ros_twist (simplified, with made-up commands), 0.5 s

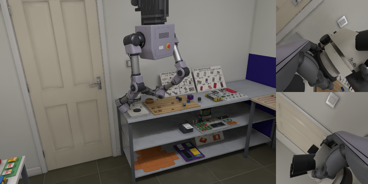R 245 -21 1018, 40 91 11, 89 -41 18, 73, tips 15 4 124, 25 94 125, 5 90 125, -12 43 56, -28 41 51. L 259 15 928, -19 -98 0, -98 19 0, 85, tips 14 3 124, 25 -97 125, 5 -97 125, -15 -91 122, -37 -90 108. Base. Camera -1098 1268 1639, 68 -65 -33, -70 -71 -5

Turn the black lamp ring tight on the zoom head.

right_twist: {linear: {x: 0.000, y: 0.000, z: 0.000}, angular: {x: 0.00, y: 0.00, z: 0.00}}
right_gripper: {position: 0.058}
right_thumb: {thumb_x: 0.000, thumb_y: 0.000, thumb_z: 0.000}
right_index: {index_x: 0.000, index_y: 0.000, index_z: 0.000}
right_middle: {middle_x: 0.000, middle_y: 0.000, middle_z: 0.000}
right_ring: {ring_x: 0.000, ring_y: 0.000, ring_z: 0.000}
right_little: {little_x: 0.000, little_y: 0.000, little_z: 0.000}
left_twist: {linear: {x: 0.000, y: 0.001, z: -0.001}, angular: {x: 0.00, y: 0.00, z: -0.06}}
left_gripper: {position: 0.096}
left_thumb: {thumb_x: 0.001, thumb_y: 0.016, thumb_z: -0.003}
left_index: {index_x: 0.000, index_y: -0.010, index_z: 0.000}
left_middle: {middle_x: 0.000, middle_y: -0.014, middle_z: 0.000}
left_ring: {ring_x: -0.003, ring_y: -0.020, ring_z: 0.000}
left_little: {little_x: -0.002, little_y: -0.014, little_z: -0.006}
cmd_vel: {linear: {x: 0.000, y: 0.000}, angular: {z: 0.000}}
